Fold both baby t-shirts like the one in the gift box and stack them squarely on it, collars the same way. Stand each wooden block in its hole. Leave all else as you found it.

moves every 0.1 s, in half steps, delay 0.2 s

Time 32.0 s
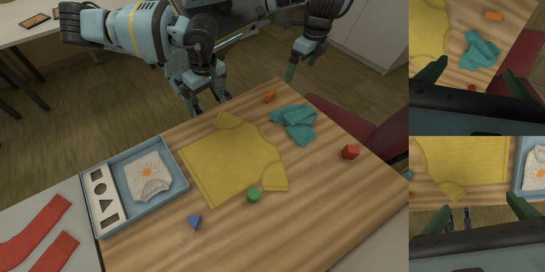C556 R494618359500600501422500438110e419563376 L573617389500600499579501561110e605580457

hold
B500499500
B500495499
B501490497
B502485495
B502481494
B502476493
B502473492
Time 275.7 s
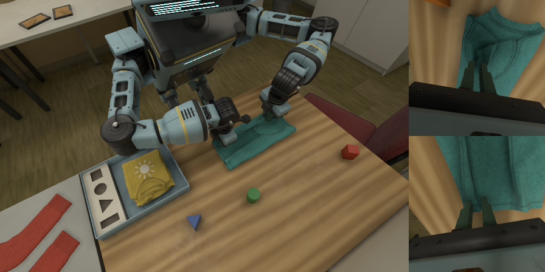C556 R505672356494599511550512414018e433618331 L551664380492599512549515414006e603611434

R516500477493500497500 L477514512488500493500
R517500475495500496500e506492501 L483520508492500494500
R515500474495500496500 L490524502
R514500478494500498500 L498522495
R512500483496500498500 L505514483
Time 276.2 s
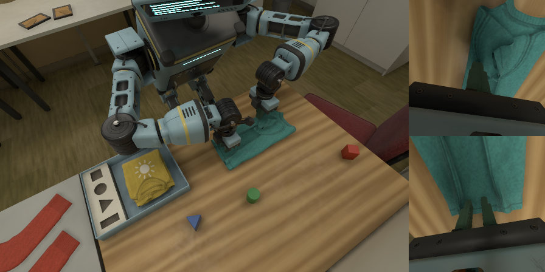C556 R509673349499600503550503413018e434616331 L546668383500600500550500413000e603611435

R508500491 L511504474498500499500
R502494494498504499500 L516500468
R498486499500508500500 L520500463496500498500
R497476501500510500500 L524500460496500498500e493494491
R497470501500514500503 L522500459497500497500
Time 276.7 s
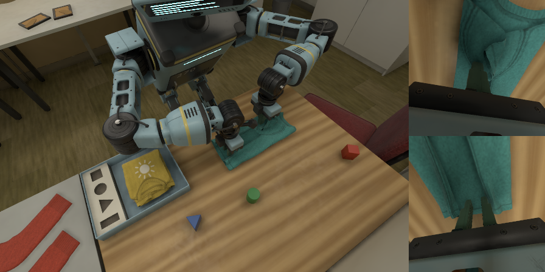C556 R511671346500600500548500412018e435615331 L549670376500600499550499413000e602613432

R496470500500516500500 L521500461
R495478502500518500500 L520502463498500499500
R494484504500520500500 L520500463496500498500
R493490506498520499500 L519500465
R492492508499522497500 L515500469
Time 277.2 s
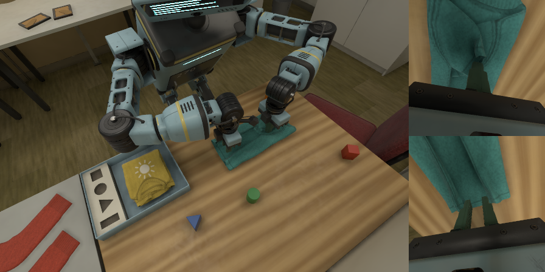C556 R510665347500600500535500406021e435612331 L554671366501600497550497414000e600612429

R492494508499524497505 L510500476498502499510
R492494509497526497500e489486500 L503494482498506499507
R491494511496526498500e489486500 L498486484500510500510
R490496513496524498500 L494476484502516501500
R491498511497524497504 L492472483502522501507
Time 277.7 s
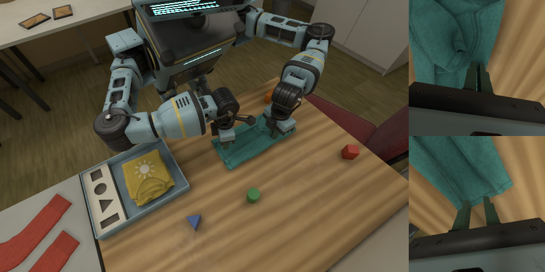C556 R508663349502600498513497401026e432611331 L557670359502600496547495412004e597613427

R492498509497522497500 L491470485502524501500
R494498508497518497500 L491472490502522501500
R496500505498510499500 L493484495500514500500
hold
hold
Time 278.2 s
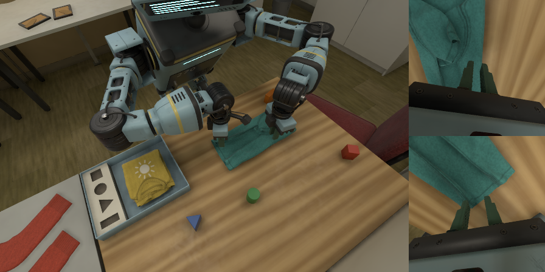C556 R506662352504600494493494400030e430610330 L555662355501600497530497405015e594610423

hold
R498500504501510498500 L495500496500508500503
R498500506500522496500 L491498492500518500505
R497500507498528495500 L486496487502524501500e487492486
R497500507498532495503 L482496486502528501508
R497500507498536495500e496492500 L480496485500532500500
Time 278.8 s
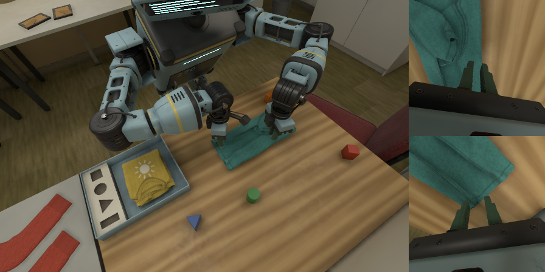C556 R506662352505600494485494401030e430610330 L554662354501600497522497403015e593609422

R497500507498536495500 L478498484499534502511
R496500509498536495500 L477498484499534502500
R496502509500536496500 L475500483502534501500
R497500507501534494500 L475498483500534500500
R499502508501532494500 L473498482499534502504
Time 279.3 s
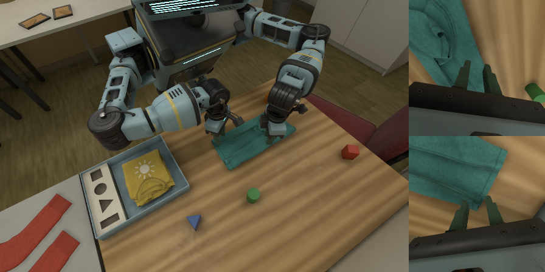C556 R505663354507599490453494412033e429609330 L548661350499600498493497400026e589609417

R499502508500528496500 L473498482499534502500
R497500507499524497500 L472500484500532500500
R498500506500520496500 L472502484500532500500
R500502504500518496503 L470502483501532503503
R500504504501518498500e504496500 L466502483501532503500
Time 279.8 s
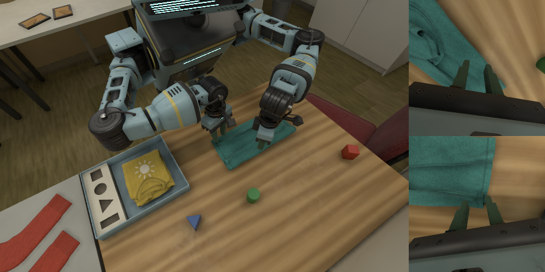C556 R504663357508599487430496429033e430610330 L541661345498600498461498408030e582609412

R500504504501516498500 L462502482500532500500e466500477
R500502504502516496500 L462504482500532500500e466498479
R498502504502516496500 L460504483499532502500e467498481
R498506504501514498500 L461508484499530502500
R501506503501512498500 L463508484500528500503
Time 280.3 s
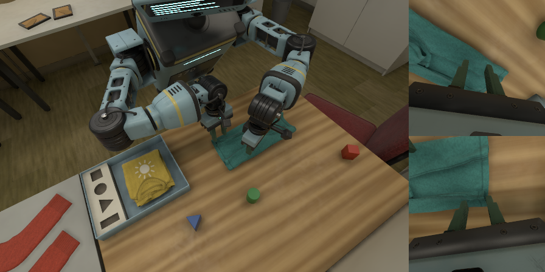C556 R504663358509599486419499441036e430609330 L531661341496600500435498424033e574610406

R501508503501510498500 L465510485500526500500
R501506503501510498500 L469510487500522500500
R501506503500508500500 L473510491500518500500
R502508501500506500500 L477510492500514500500
R500512500 L483514493500510500500
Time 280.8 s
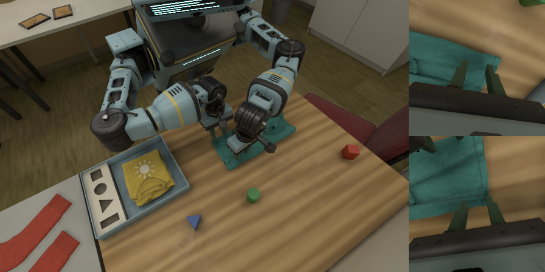C556 R504665359509599486413501451036e430611330 L521664337496600501418497443036e564612401

R500516500 L487518495500508500500
R502518501500502500500 L488522497501506498500
R502520501 L490524498502504496500
R500520500 L493524497502502496500
R500518500 L494520498501502498500
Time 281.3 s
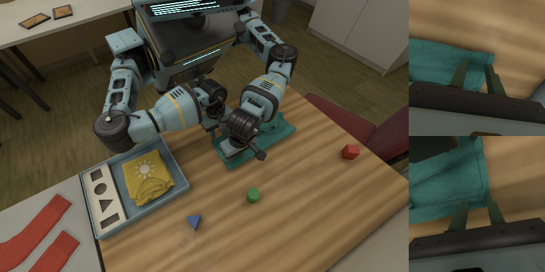C556 R504669359509599486411501454036e431613330 L517668335497600502413498451036e559614399

L498512499
hold
R500500500
hold
hold
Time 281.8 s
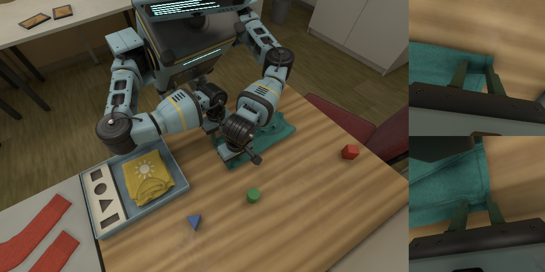C556 R504672359509599486411501454036e431615330 L516672335498600503412500453036e557617399

R500502500 L500502500
R500506500 L499506502
R500506500 L499508502
R501506498 L500508500
R501506498 L500508500
R500508500 L500508500
R500508500 L500506500
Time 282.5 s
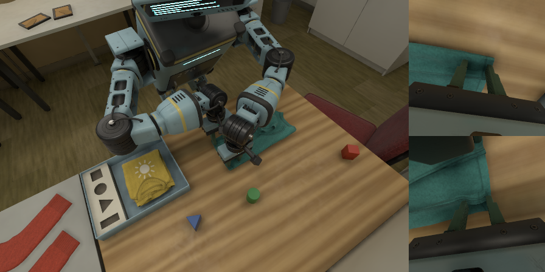C556 R504673359509599486411501454036e431616330 L516674335498600503412500453036e557617399

R501506498 L500506500
R501506498 L500508500
R501506498
R501506498
hold
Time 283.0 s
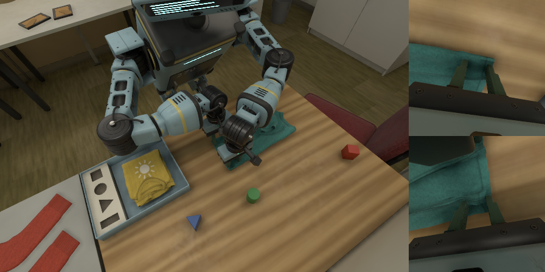C556 R505675359509599485411501454036e431616330 L515674335498600503412500453036e557618399

R501506498
R501508498501502498495 L500508500501500498496
R502506501 L502508501
R504506502500500500492 L504508502502500501495
R506508502 L507508503
R506506502500500500495 L507508503500500500495
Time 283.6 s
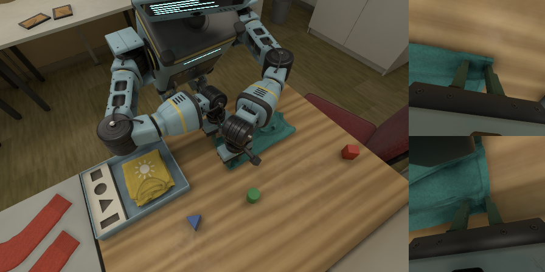C556 R505675359509598485411502455027e431617330 L515674335499600503412500453027e557618399

R506506502 L507508503501500498500
R506506502502500501495 L507508503503500499495
R506508502 L507508503
R506506502500500500495 L507508503500500500494
R506506502 L507508503
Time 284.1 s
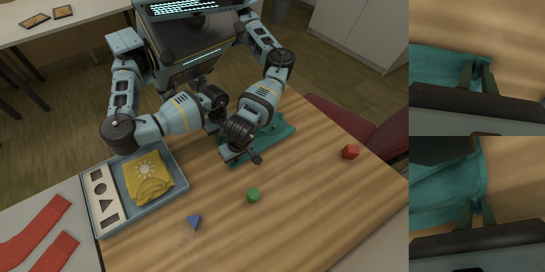C556 R506675359509598485411501455018e433617330 L517674335498600503412500453019e558618399

R506508502502500501496 L507508503501500498496
R506506502 L507508503
R506506502500500500496 L507508503502500501497
R506508502 L509508504
R506508502 L507508503
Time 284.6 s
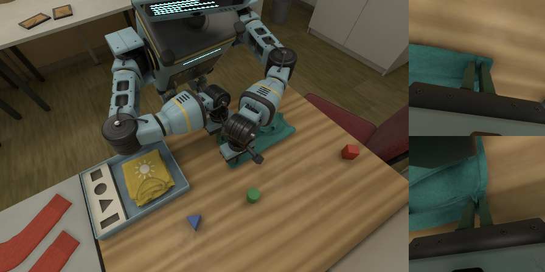C556 R507675360509599485411501455006e434617331 L518674336499600503412500453006e560618400

R506506502 L507508503
R506506502 L507508503
hold
R502508501
L504510502
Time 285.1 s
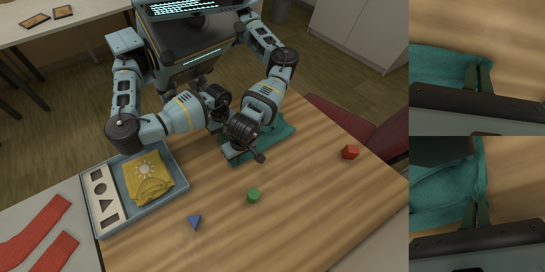C556 R508675360509598485411501455005e436617331 L519674337498600503412499453005e561618400

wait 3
R500506500502500501505 L502508501501500498505
R498504499502500501507 L500506500501500498507
R494504498 L498506499
R493502497502500501508 L495506496502500501509
R493502495 L493504495
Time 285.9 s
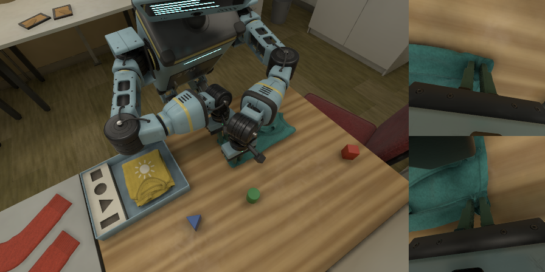C556 R508675360509598485411501455012e436617331 L519674337499600503412500453012e561618400

R493500495500500500508 L493504497501500498507
R493500495 L493504497
R493500495501500498506 L494504498500500500507
R493500497 L493504495
R494500498501498498507 L493504495503500499507
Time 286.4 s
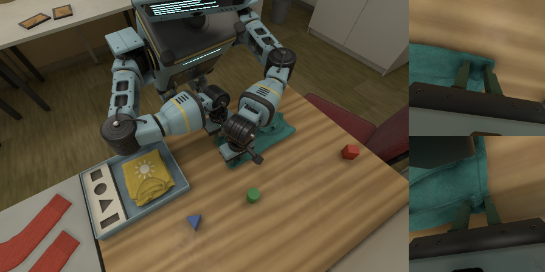C556 R506675359509599486411501455034e434617330 L517674336499600503412501453033e559618399

R494500498503498497500 L493504497504500495500
R493502495504500495506 L493504497502500494507
R493502495502500494500 L493504497502500494500
R493500497502500494504 L493504495505500493504
R494500498504500495500 L493506495505500493500
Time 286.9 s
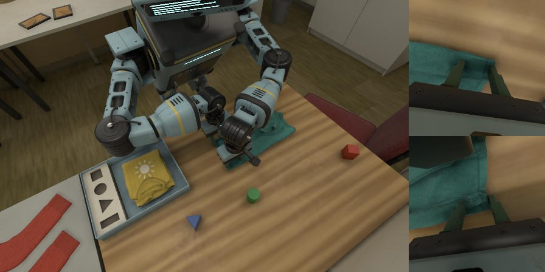C556 R505675358512599488411505454047e429618330 L516674335502600505412504453047e555618398

R494502498504500495500 L494506498502500494500
L498506499502500496500
hold
R501502498
hold
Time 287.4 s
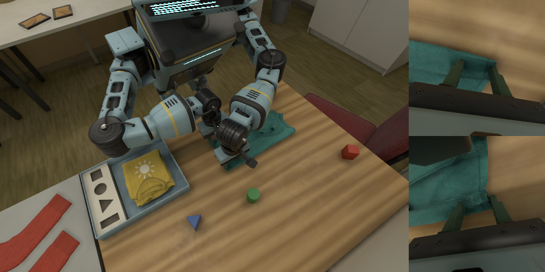C556 R503674358516598490411510455051e425619330 L515674334506600507412508453050e550617397

L500508500
L503508503
L508508506
L511508509
L511508509
L510508507
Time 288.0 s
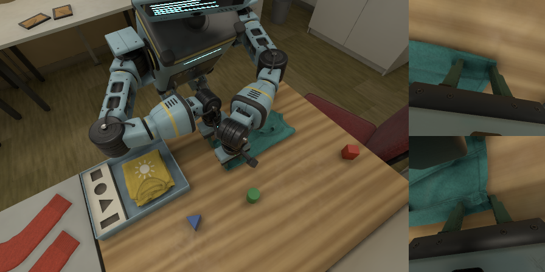C556 R503674358516598490411510455051e425619330 L515674335505600507412508453051e551617397

L509506504503500499500
L504498502
L498490499
L493492497
L490496493500500500503
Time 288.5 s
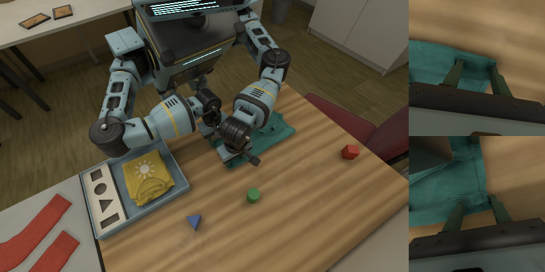C556 R504675358516598490411510455051e425619330 L517673336505600507412508454051e554617398

L488502493
L490504493
L494510498
L501514498
L501512498
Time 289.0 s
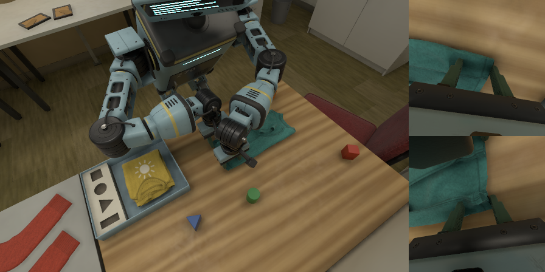C556 R503674358516598490411510455051e425619330 L514674334505600508412508454054e550617397

hold
hold
hold
R499500497497500501500 L502502501499500502505
R499498497 L503496499497500503510
R501498498497500501500
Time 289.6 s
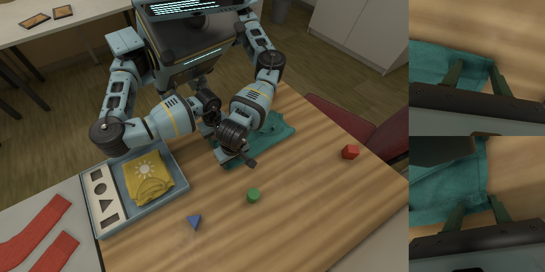C556 R503674358516598490411509455051e425619330 L514674334505600507412508454053e550618397

L498498499499500502503
hold
hold
L500504500
R500502500 L500506500
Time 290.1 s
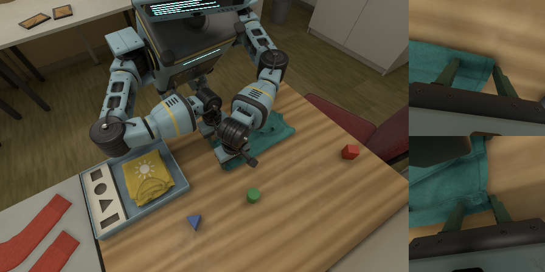C556 R503674357515598488411508454051e426618330 L514673334503600506412505454066e552618397

R500502500499500502500 L500510500
R500502500 L500510500
R500502500
hold
hold
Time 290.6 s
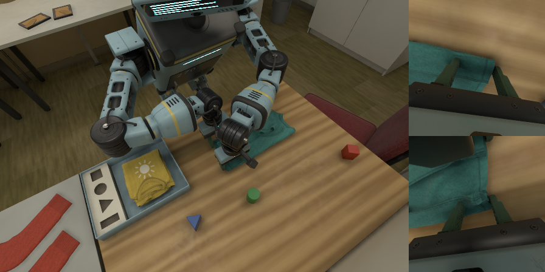C556 R503674357514598488411507454051e426618330 L514675334503600506412505454066e552618397

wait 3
R500502500 L500504500
R500504500 L499506502
R500506500
R500508500
hold
L499508502
hold
hold
R502506501502500501495 L503506503503500499493
R504506502503500499500 L507506505
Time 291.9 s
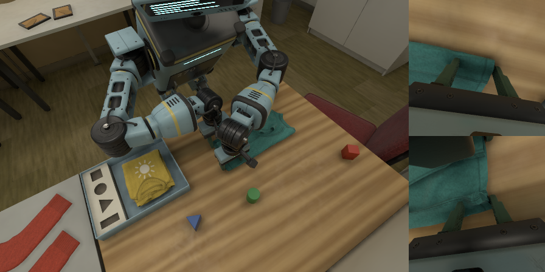C556 R503675357514598488411507454051e426618330 L514675334503600505412505453066e552619397

R507506505502500496494 L508508506503502499490
R507506505 L510508507
R507508503503500499495 L508506506501500498493
R507506503503500499500 L510506507502498496500
R507506505502498496495 L509506504503500497495
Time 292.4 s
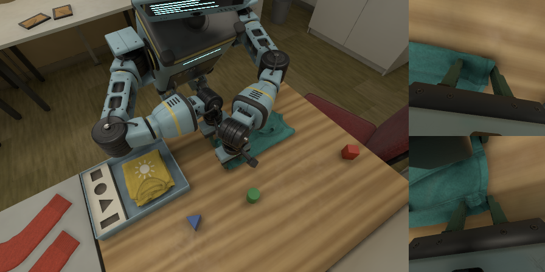C556 R504675358515598488411508455037e427619330 L515675335503600506411506454048e553619398

R506506502 L509508504
R506506502502500496495 L509508504503500499493
R507506503503500497500 L510506507503498497500
R507506503503500497495 L511506505502498494493
R507506503502500496500 L511508505502500494500
